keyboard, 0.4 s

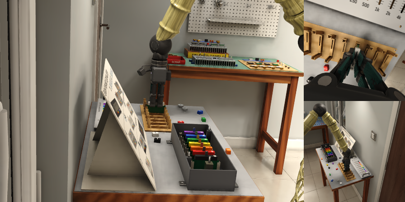R 50 461 1600, 0 100 0, -7 0 100, 11. Camera 517, 2 28 96, 100 -7 0

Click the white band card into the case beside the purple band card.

> d1 r45 s2 x11
